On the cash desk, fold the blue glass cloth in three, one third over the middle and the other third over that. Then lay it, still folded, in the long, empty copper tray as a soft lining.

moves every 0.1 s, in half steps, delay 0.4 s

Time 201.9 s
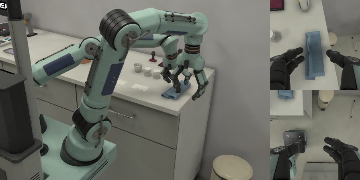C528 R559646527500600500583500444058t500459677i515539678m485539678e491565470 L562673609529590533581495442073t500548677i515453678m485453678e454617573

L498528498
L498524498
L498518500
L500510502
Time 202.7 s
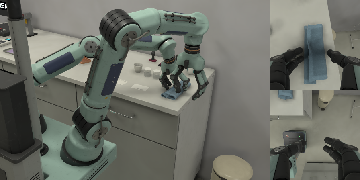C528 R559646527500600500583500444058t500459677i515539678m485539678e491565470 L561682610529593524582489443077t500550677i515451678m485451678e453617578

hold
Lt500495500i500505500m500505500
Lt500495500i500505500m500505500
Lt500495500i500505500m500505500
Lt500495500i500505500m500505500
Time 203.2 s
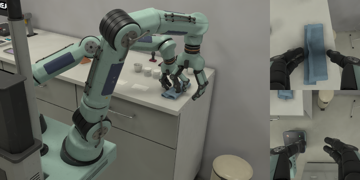C528 R559646527500600500583500444058t500459677i515539678m485539678e491565470 L561683610529593524582489443072t500548677i515454678m485453678e453618578

Lt500495500i500505500m500504500
Lt500495500i500505500m500504500
Lt500495500i500504500m500504500
Lt500495500i500504500m500504500
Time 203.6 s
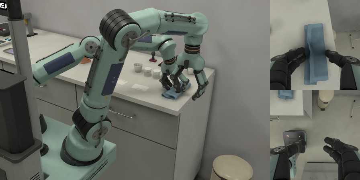C528 R559646527500600500583500444058t500459677i515539678m485539678e491565470 L561683610529593524582489443061t500542677i515459678m485459678e453618578

Lt500495500i500504500m500504500
Lt500495500i500504500m500504500
Lt500495500i500504500m500504500
Lt500495500i500504500m500504500
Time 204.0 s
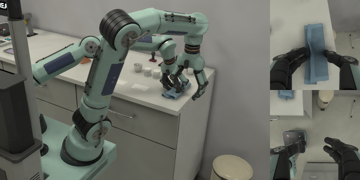C528 R559646527500600500583500444058t500459677i515539678m485539678e491565470 L561683610529593524582489443051t500537677i515464678m485463678e453618578

Lt500495500i500504500m500504500
Lt500495500i500504500m500504500
Lt500495500i500504500m500504500
Lt500495500i500504500m500504500
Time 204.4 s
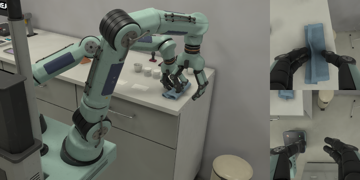C528 R559646527500600500583500444058t500459677i515539678m485539678e491565470 L561683610529593524582489443040t500531677i515469678m485467678e453618578

Lt500495500i500504500m500504500
Lt500495500i500504500m500504500
Lt500495500i500504500m500504500
Lt500495500i500504500m500504500
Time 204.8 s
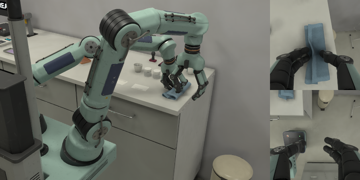C528 R559646527500600500583500444058t500459677i515539678m485539678e491565470 L561683610529593524582489443030t500525677i515473678m485472678e453618578

Lt500495500i500504500m500504500
Lt500495500i500504500m500504500
Lt500495500i500504500m500504500
Lt500495500i500504500m500504500
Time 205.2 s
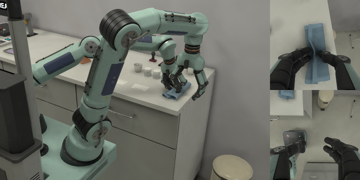C528 R559646527500600500583500444058t500459677i515539678m485539678e491565470 L561683610529593524582489443020t500519677i515478678m485476678e453618578

Lt500495500i500504500m500504500
Lt500494500i500504500m500504500
Lt500494499i500505500m500505500
Lt500493499i500505500m500505500
